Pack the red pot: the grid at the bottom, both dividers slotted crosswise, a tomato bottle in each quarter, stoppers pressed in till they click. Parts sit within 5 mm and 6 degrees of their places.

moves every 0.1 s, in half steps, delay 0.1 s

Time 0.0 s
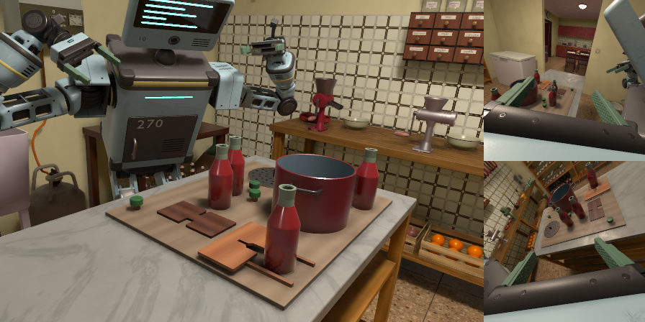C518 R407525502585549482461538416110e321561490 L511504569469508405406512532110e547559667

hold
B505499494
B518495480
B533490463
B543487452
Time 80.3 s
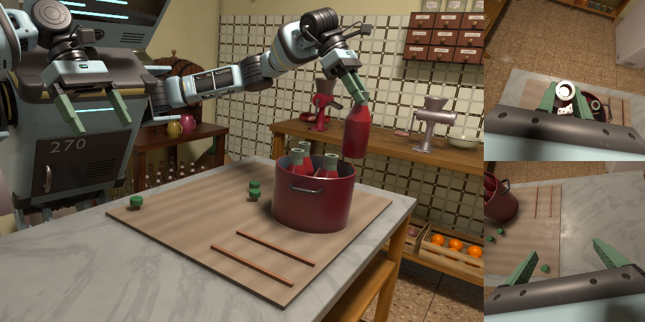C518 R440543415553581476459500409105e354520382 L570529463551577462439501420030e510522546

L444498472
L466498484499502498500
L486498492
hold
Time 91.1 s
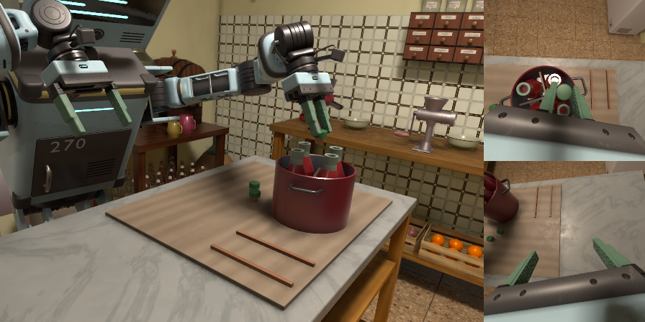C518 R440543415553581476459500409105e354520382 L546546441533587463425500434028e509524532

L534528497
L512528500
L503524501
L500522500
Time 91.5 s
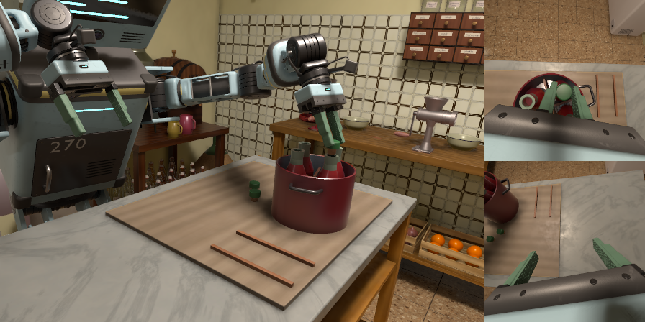C518 R440543415553581476459500409105e354520382 L553552441533587463425501434028e510527531

L500524500
L502524499501500502500
L502526499502500503500
L502538499505500504500
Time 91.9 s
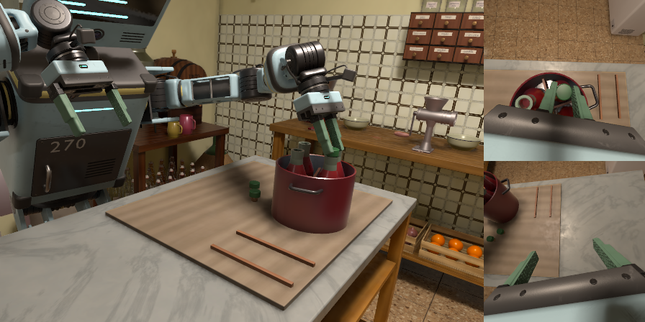C518 R440543415553581476459500409105e354520382 L553555441533587463425500434028e510529531

L503548498506500506500
L503556498509500506500
hold
hold
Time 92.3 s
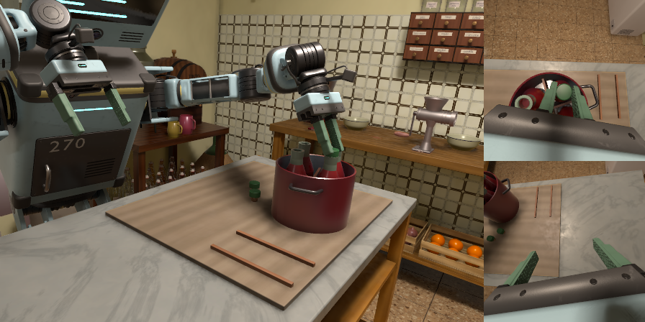C518 R439543416553581476459500409105e354520382 L553556441533586462425500434028e510530531

L503548498
L503538498505500504500
L502522499502500503500
L500506500501500502500
L500498500
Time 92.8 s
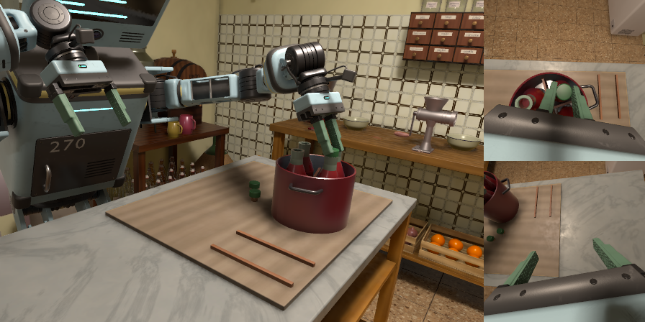C518 R440543415553581476459500409105e353520382 L553556441533586462425500434028e510530531

L500492500500500500500
L500490500
hold
hold
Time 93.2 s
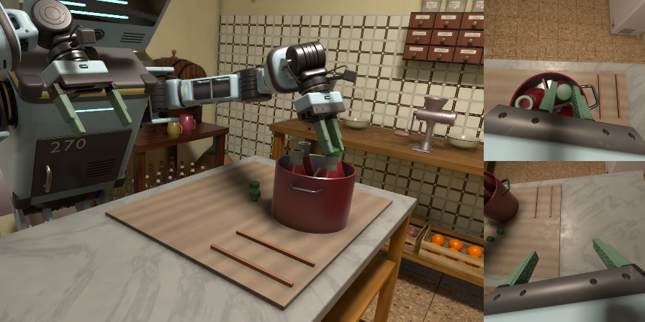C518 R440543415553581476459500409105e353520382 L553555441533587463425500434028e510529531

hold
hold
L497500502
L497506502499500498520
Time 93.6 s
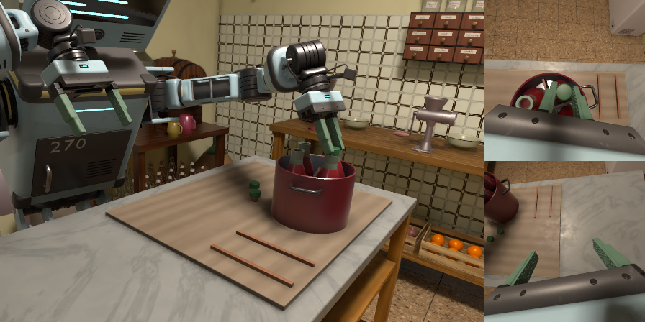C518 R440543415553581476459500409105e354520382 L553555441533587463425500434028e510529531

hold
hold
hold
L500502500
L497490502
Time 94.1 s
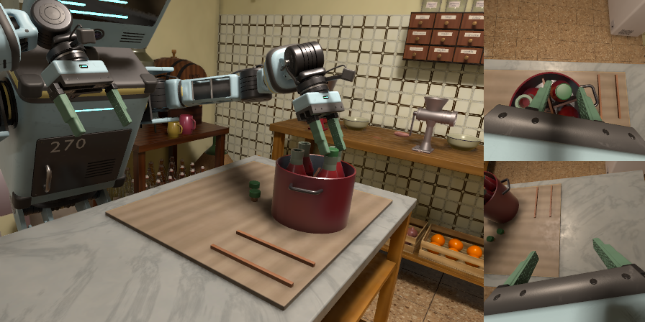C518 R440543415553581476459500409105e354520382 L552555441534586462425501434048e510530532

L491478508
L470472524
L449476542500500500508
L429488557e510492567
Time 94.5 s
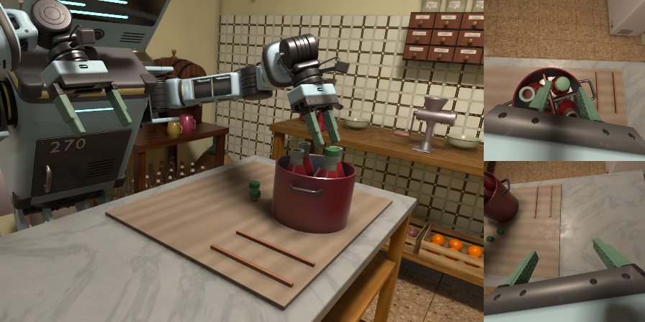C518 R440543415553581476459500409105e353520382 L548551444534586462425501434048e511528535

L418502564501498502500
L414520566
L416534565501498502500
L423554561
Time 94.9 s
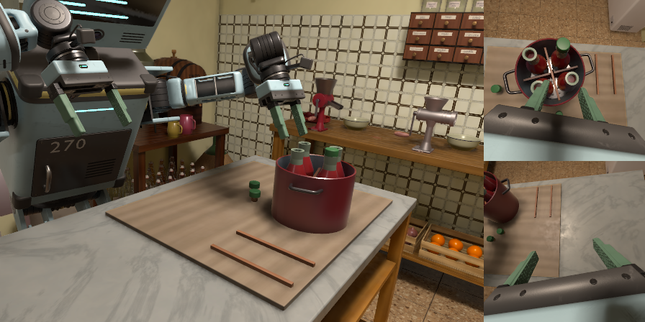C518 R440543415553581476459500409105e353520382 L530552458535586462426501433056e512528550

L430570554502498503500
L444586543502498503500e500528545
L455596533e500530538
L467594526
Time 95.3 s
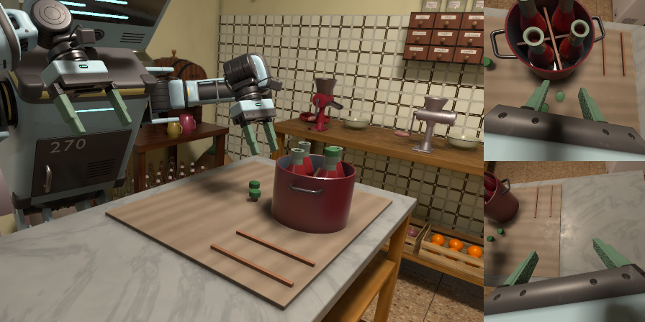C518 R440543415553581476459500409105e354520382 L516568468534586463427500432056e512534562

L477586519501498502500
L486564511
L492538505
L497516502
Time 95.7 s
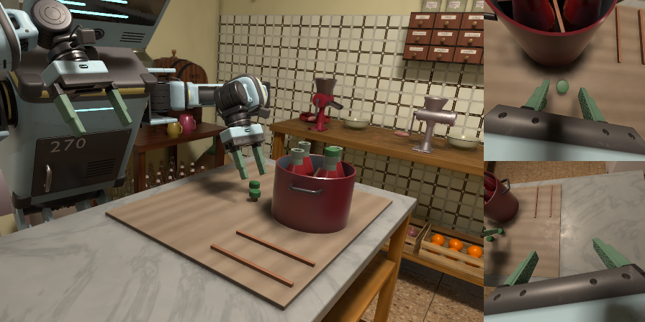C518 R440543415553581476459500409105e353520382 L511584472534587464427500432056e512541566

L498506501
hold
hold
L503506498
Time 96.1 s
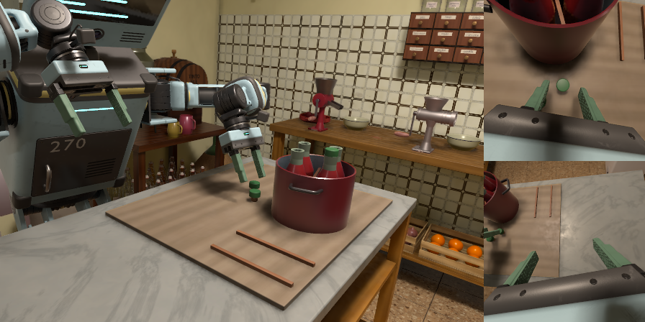C518 R440543415553581476459500409105e353520382 L511585472534587464427500431056e512542567

L506516494
L509530492
L511540491
L509534492
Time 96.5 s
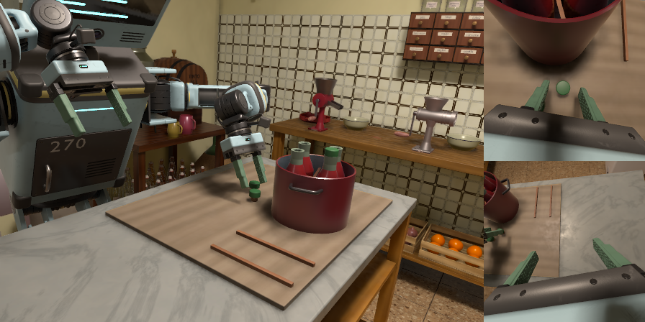C518 R440543415553581476459500409105e353520382 L512590471534587464427500432056e512543566

L504522495
L501510497
hold
L502500499
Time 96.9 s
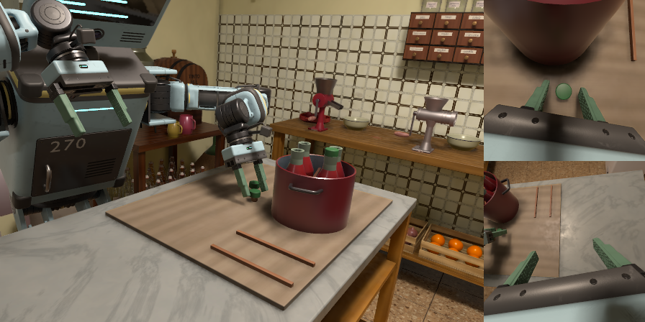C518 R440543415553581476459500409105e353520382 L513594470534587464427500432056e513546565

L500500500500500500460
L500500500500500500460
L500500500500500500460
L500500500500500500460e500494500
Le500492500
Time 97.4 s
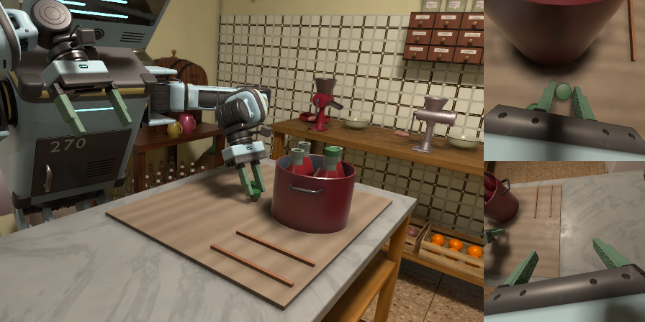C518 R440543415553581476459500409105e353520382 L513594470534587464427500432029e513546565

hold
hold
hold
L500490500
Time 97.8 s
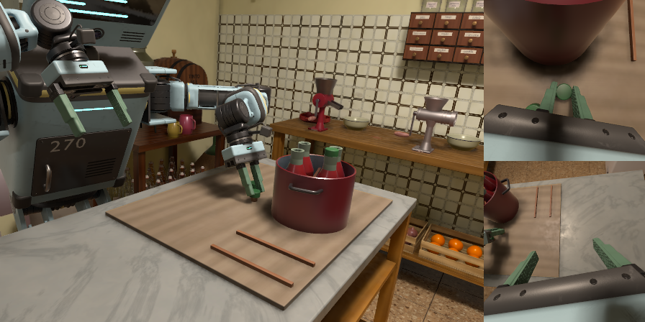C518 R440543415553581476459500409105e353520382 L513594470534587464427500432028e513545565

L502476499
L503454498
L506434494
L512416485500502500500
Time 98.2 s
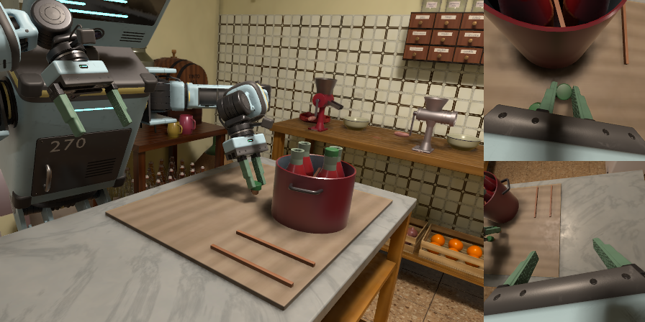C518 R440543415553581476459500409105e353520382 L514587469534587464427500432028e513543565

L519408478e502460477
L527406471500502500500e498456468
L530408465500502500500
L535412461500502500500
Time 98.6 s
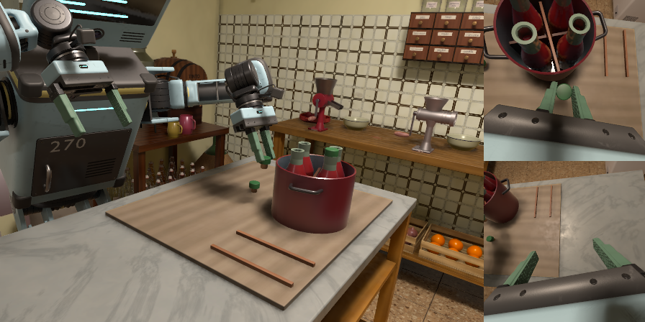C518 R440543415553581476459500409105e353520382 L519567464533587464426500433028e513535560

L538416459500502500500
L537428462
L532440465499502498500
L524458475
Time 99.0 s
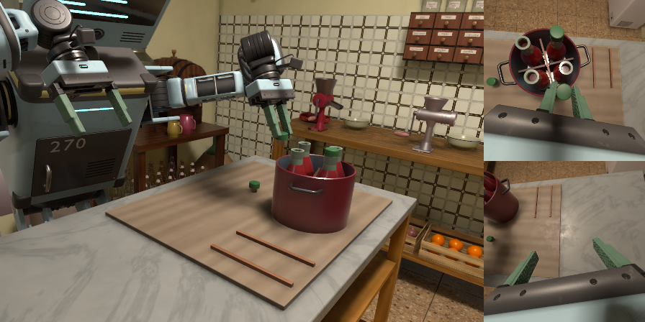C518 R440543415553581476459500409105e353520382 L527550456532587463425500434028e512528550

L514474484
L507488493
hold
hold
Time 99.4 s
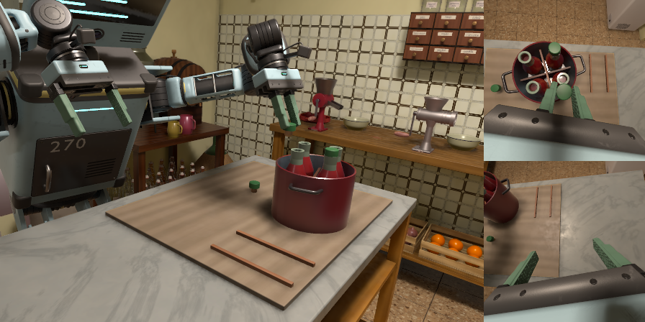C518 R440543415553581476459500409105e353520382 L530545453533587463425500434028e511525545

hold
L509504492
L517510482
L523520476
L524528475
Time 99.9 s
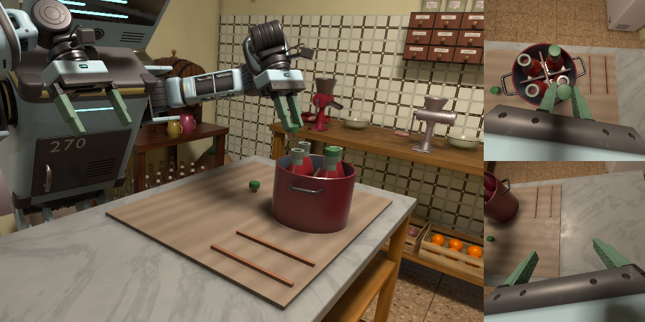C518 R440543415553581476459500409105e353520382 L531546451533587463425500434028e511526544

L517530482499500498500
L507526493e502506499
L500522500e502502506
L498520501
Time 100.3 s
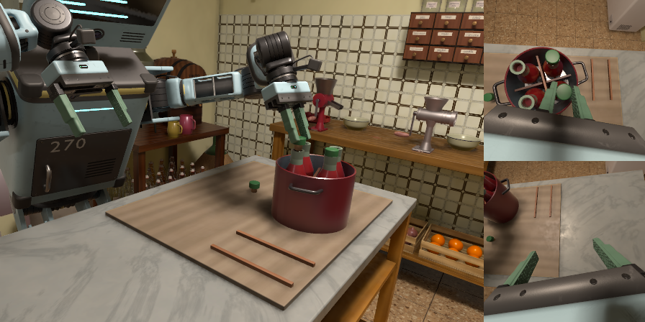C518 R440543415553581476459500409105e353520382 L535552447533587463425501434028e512528541

L500524500501500502500
L502524499502500503500
L502530499504500502500
L503540498505500504500
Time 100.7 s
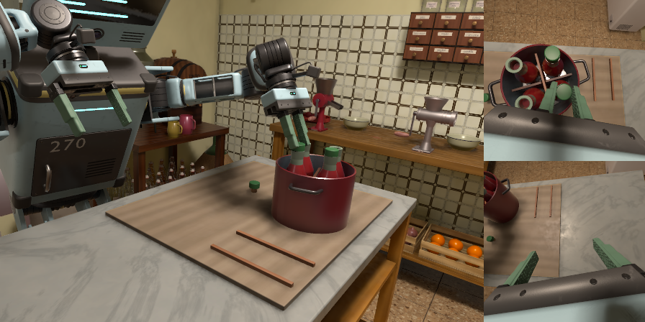C518 R440543415553581476459500409105e353520382 L535555447533587462425500434028e512529542

L503550498509500506500
L503556498
hold
hold
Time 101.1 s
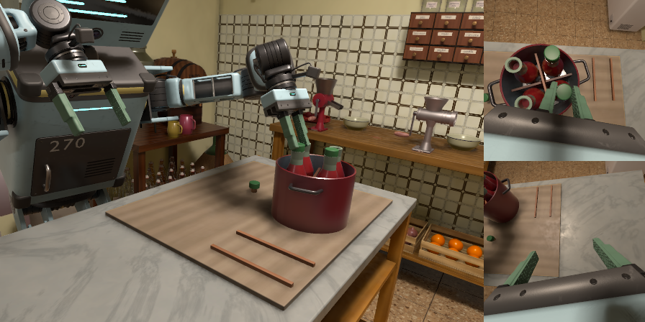C518 R439543416553581476459500409105e353520382 L535555447533586462425500434028e512529542

L503548498
L503540498506500506500
L502524499504500502500
L501508502501500502500
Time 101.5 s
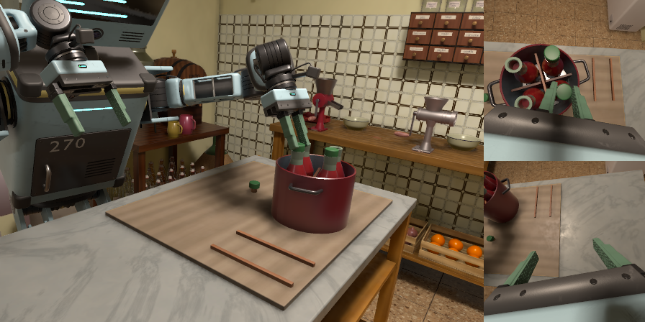C518 R440543415553581476459500409105e353520382 L535555447533586462425500434028e512529542

L500500500
L500494500
L500492500500500500500
hold
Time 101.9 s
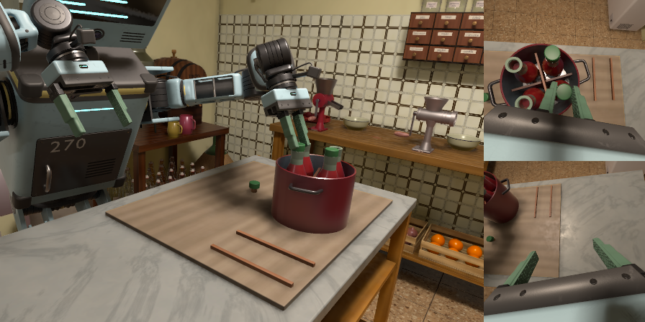C518 R440543415553581476459500409105e353520382 L535555447533587463425500434028e512529542

L498492501499500498500
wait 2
L500496500
L500498500
L499502498
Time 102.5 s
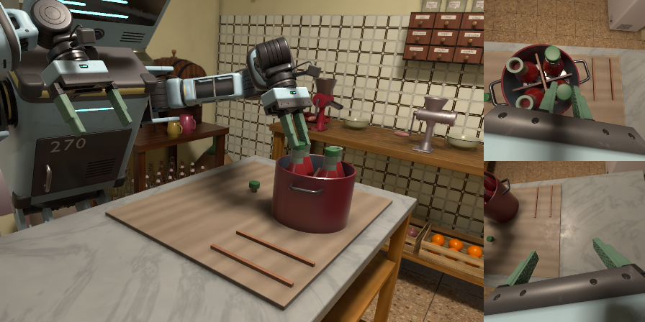C518 R440543415553581476459500409105e353520382 L535555447533587463425500434028e512529542

L497506499499500498520
hold
hold
L500504500
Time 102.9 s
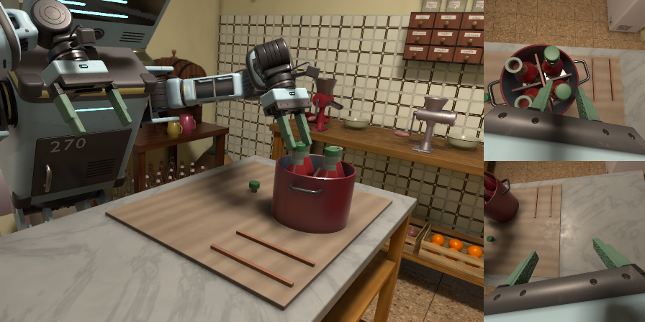C518 R440543415553581476459500409105e353520382 L535555447534586462425500434048e512529542

L500500500
L498488504
L491478513501500502500
L479480535502496503500
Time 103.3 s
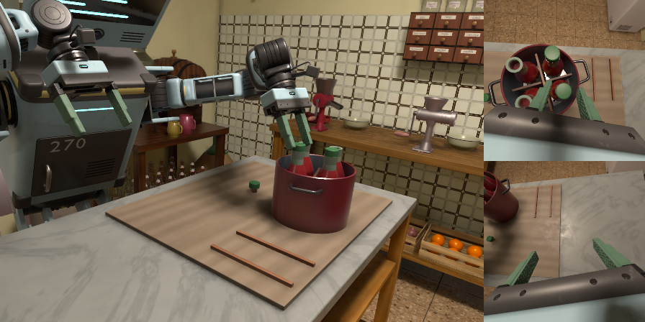C518 R440543415553581476459500409105e353520382 L535554447534586462425501434048e512529542

L467494556505492504509
L459526573506488506500
L458558579506486506500e504516569
L459576578507486507500
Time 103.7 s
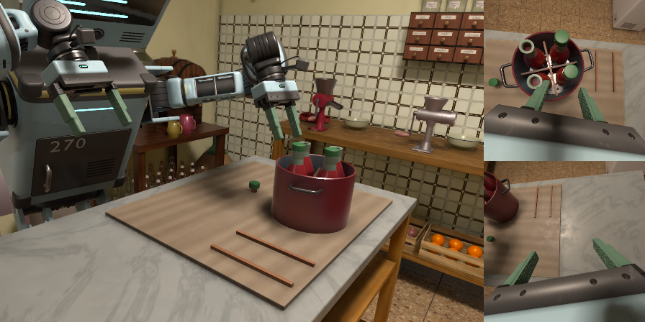C518 R440543415553581476459500409105e353520382 L528554458533588466428500430057e512529551

L459578573505486508500
L460582571505486508500
L461580570506486506500
L464574563506488506500
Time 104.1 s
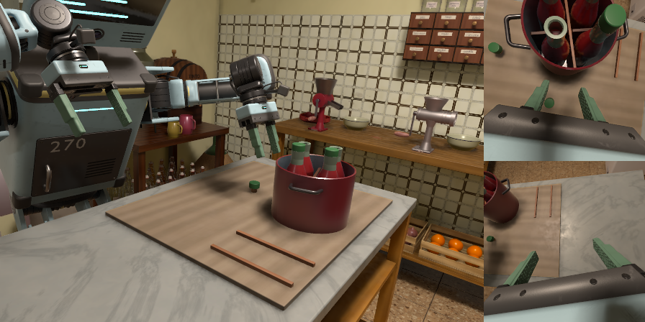C518 R440543415553581476459500409105e353520382 L519570475532591473436500423057e512535565

L471562554506490506500
L479542537
L488524522502496503500
L494512509
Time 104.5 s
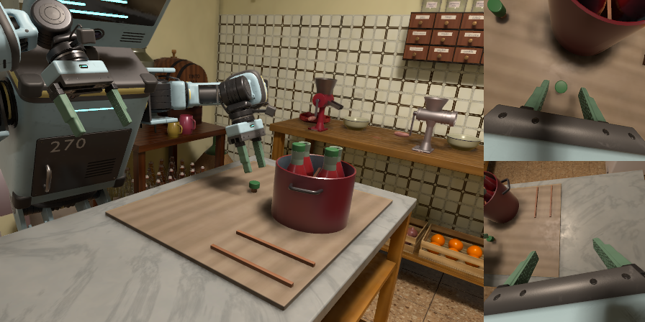C518 R440543415553581476459500409105e353520382 L512583486531593478442500419057e510540574

hold
L500500500
hold
L502502499
L503510498
